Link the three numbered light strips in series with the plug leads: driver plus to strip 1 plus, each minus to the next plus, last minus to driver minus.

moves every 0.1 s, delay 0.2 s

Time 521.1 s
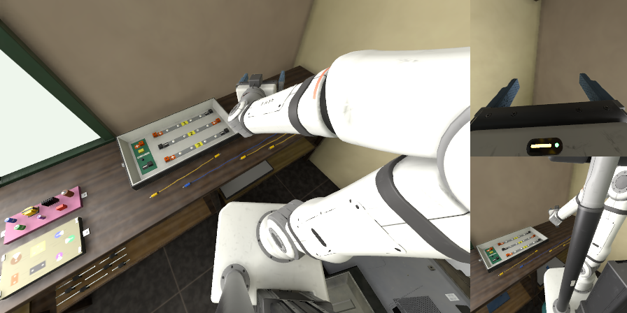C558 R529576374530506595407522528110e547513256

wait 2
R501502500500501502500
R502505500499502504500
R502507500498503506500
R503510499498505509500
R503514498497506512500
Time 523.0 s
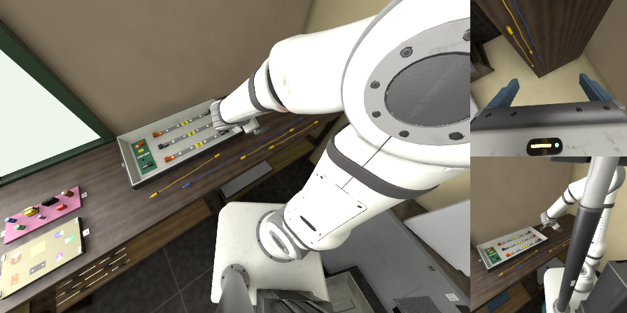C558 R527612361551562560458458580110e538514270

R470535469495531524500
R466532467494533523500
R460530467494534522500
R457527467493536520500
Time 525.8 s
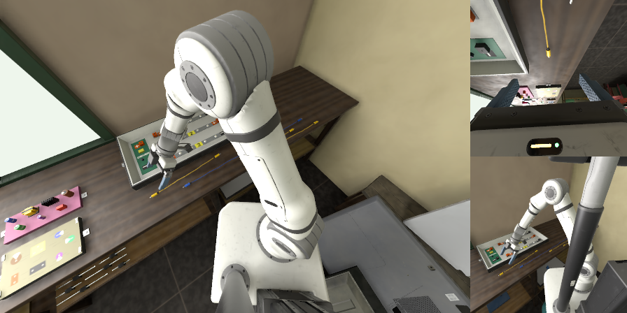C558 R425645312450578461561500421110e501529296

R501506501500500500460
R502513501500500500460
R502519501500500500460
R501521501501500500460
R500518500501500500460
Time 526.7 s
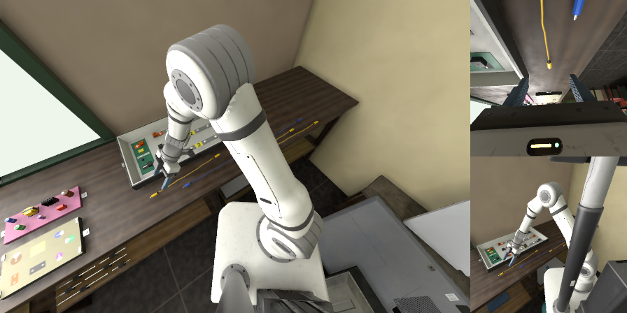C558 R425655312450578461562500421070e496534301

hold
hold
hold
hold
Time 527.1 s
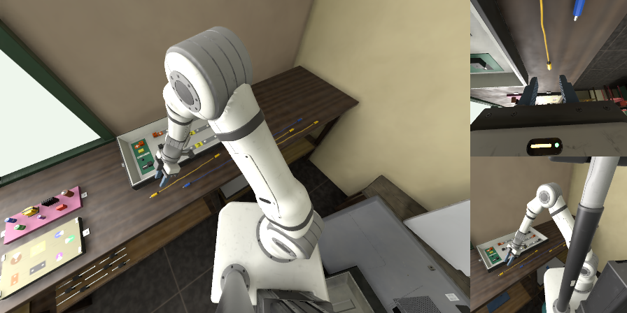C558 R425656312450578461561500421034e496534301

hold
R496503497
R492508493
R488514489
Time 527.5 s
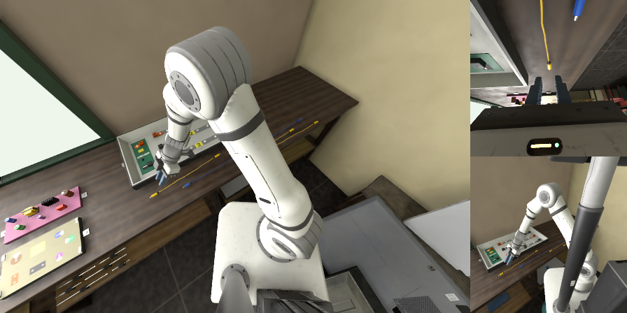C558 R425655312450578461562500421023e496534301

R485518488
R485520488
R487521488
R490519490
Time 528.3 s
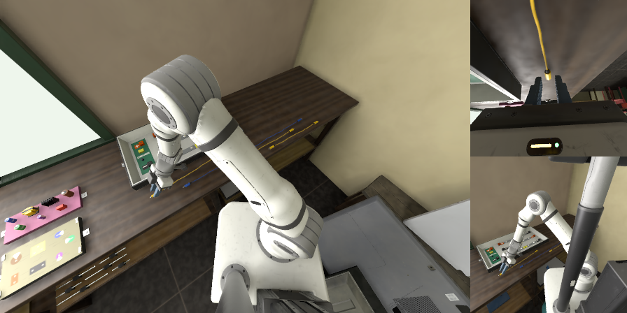C558 R415669304451578461562500422023e483544301

R500501500
hold
hold
R500500500500500500477
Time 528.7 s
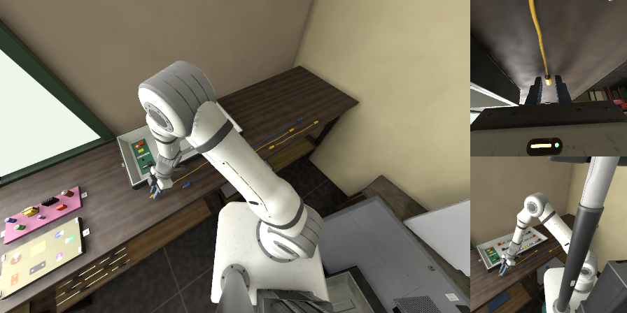C558 R414672303451578461562500422023e481545302

hold
hold
hold
hold
hold
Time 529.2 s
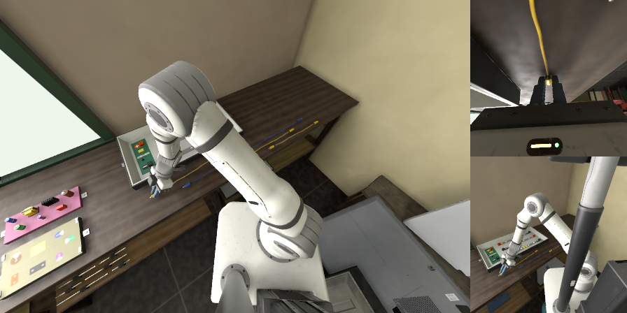C558 R414672303451578461562500422011e481546302

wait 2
R505490503
R511480507501500501500
R518469511504500502500
R523462515507500503500
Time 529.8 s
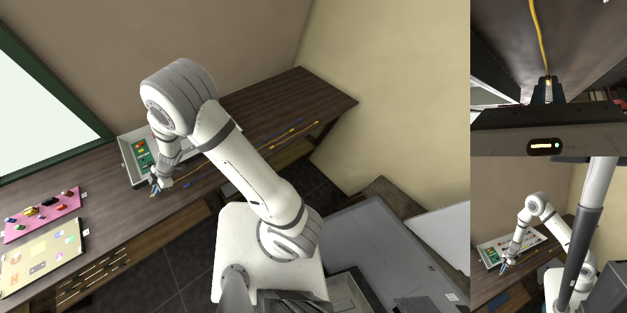C558 R416669304451578461562500422011e483544301

R528458518509500503500
R530457519511500504500
R530458519511500504500
R531459520511500503500
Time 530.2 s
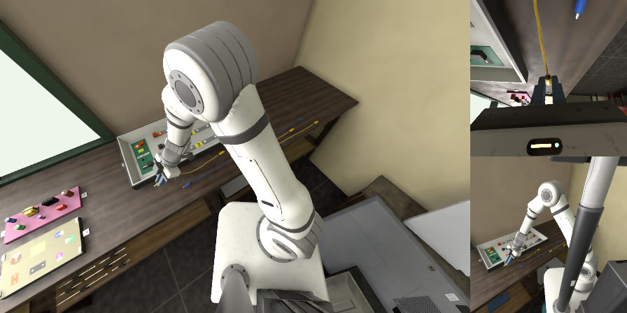C558 R426653311447579470562512422011e497532297

R532459521512499503500
R532459521512499502500
R532460521512500502500
R532460521512500502500
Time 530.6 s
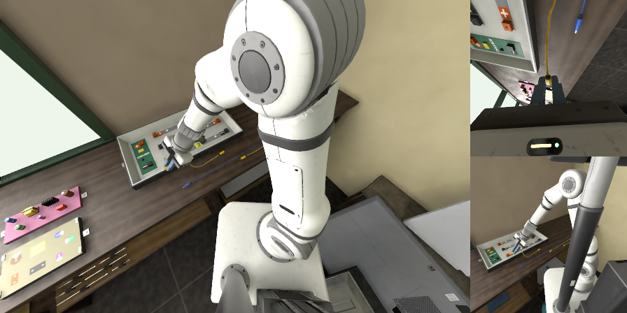C558 R440634320442580484561529426011e517520287

R533460521512499501500
R533460522512500500500
R533460523512500500500
R532460524513500499500
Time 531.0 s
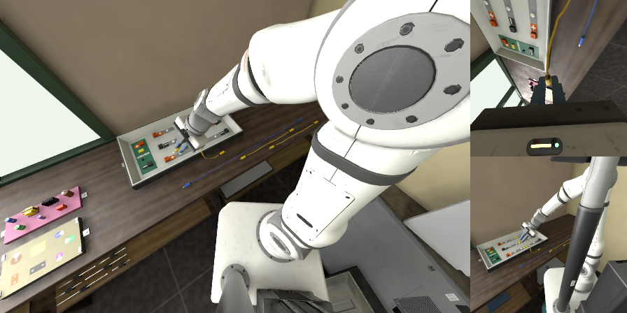C558 R455617329440580498560544433011e534514274

R531460526512500498500
R530460528512499498500
R529461531512499497500
R527463533512500496500
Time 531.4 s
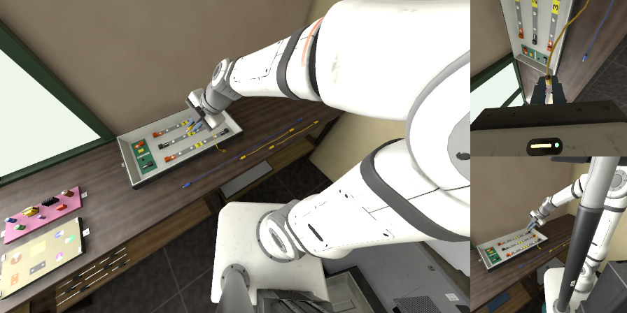C558 R469599340441580513561554443011e544513260

R522467535511500496500
R516471536510500497500
R509478536509500497500
R503485535508500496500
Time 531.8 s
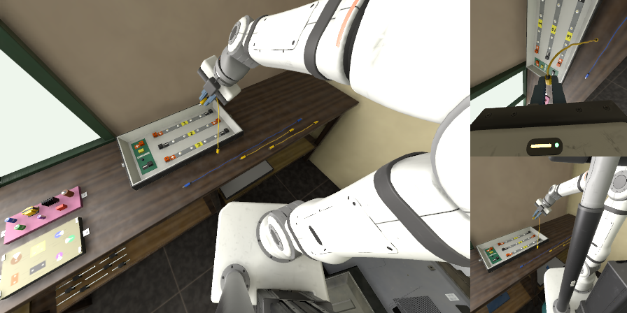C558 R479585352445579525564560452011e546513256

R496493535508500496500
R489499535508501496500
R481506535508501495500
R474512535508500494500
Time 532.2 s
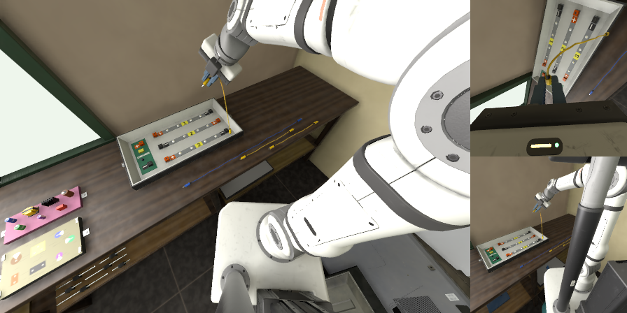C558 R480578370450579536568562461011e543513263

R468517535509500494500
R464520534509500493500
R460523529509500492500
R457526523509500492500
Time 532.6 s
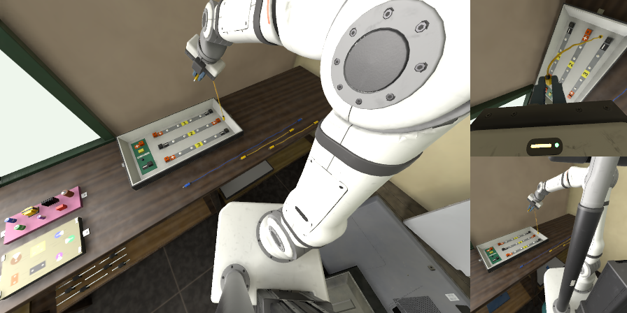C558 R468584385457578546574559468011e536514277

R456527515509500492500
R456528507508500492500
R455529498507500491500
R456530492507500491500
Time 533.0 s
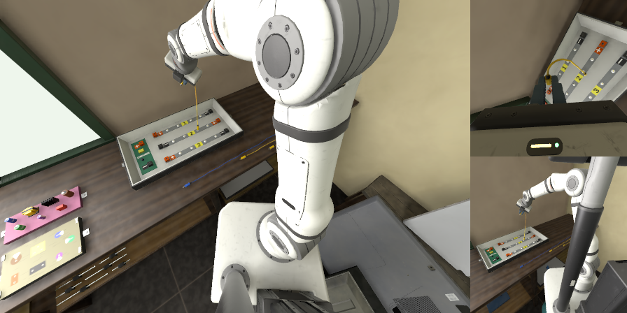C558 R450595394467576556581553475011e523519290

R457530488507500490500
R458530487506501490500
R459530487505501490500
R459531487505500490500
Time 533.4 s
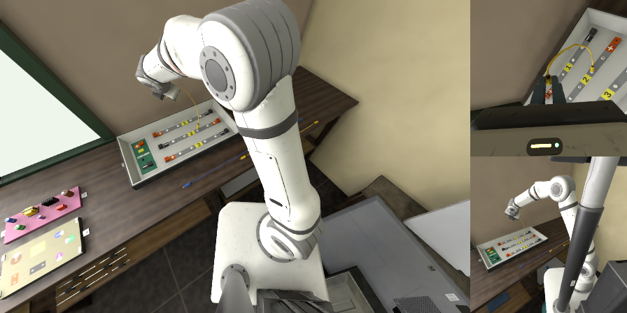C558 R430609391479574563588543479011e508526296

R460532487505501490500
R460532487505501490500
R460532486505500490500
R460532486504500489500
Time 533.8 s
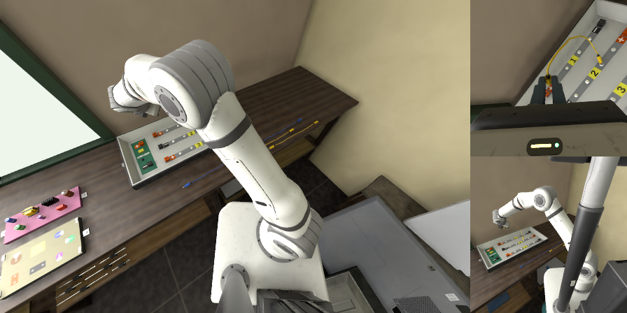C558 R412622385491572569593530480011e490537299

R461534486504501489500
R462536486503501489500
R464537487503501489500
R467538488503501490500
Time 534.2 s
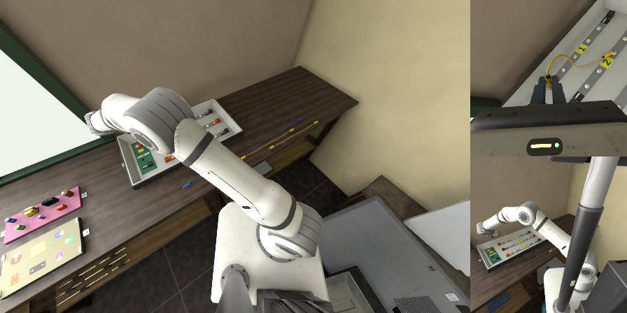C558 R395637379504568573597515481011e471555299

R472537490503501491500
R479533493502501493500
R486526495501500497500
R493519498
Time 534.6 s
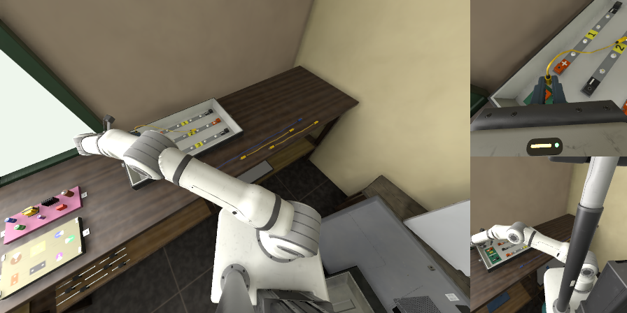C558 R382653374515564575598501479011e455582297

R497509499
hold
hold
hold
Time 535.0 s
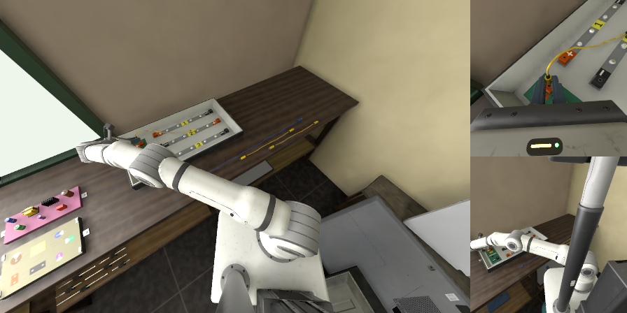C558 R379660373516563576598500479011e451594297

hold
R500502500
R501505501
R501507501
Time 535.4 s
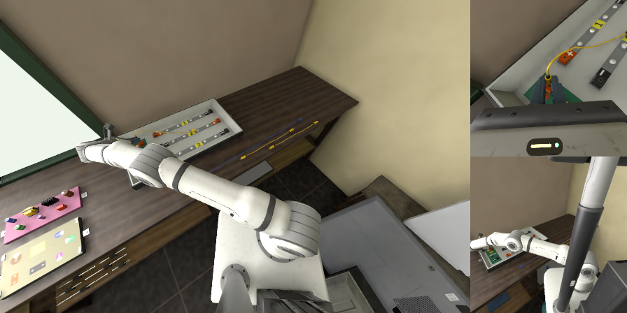C558 R378660373516563576598500479011e451594297

R500507500
R500507499
R500507499
R500508500
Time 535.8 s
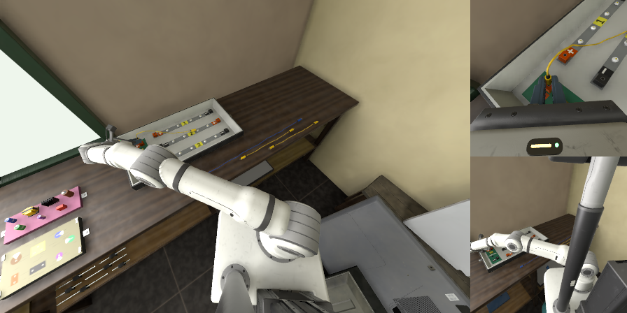C558 R379663373516563576598500479011e451596297

R500509500
hold
hold
R500511500
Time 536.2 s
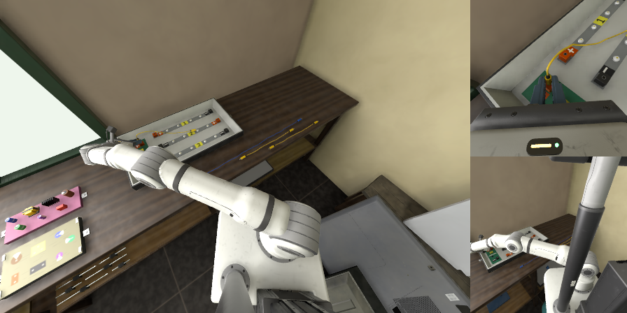C558 R378664373516562577598501479011e451597297

R500514500
R501514500
hold
hold
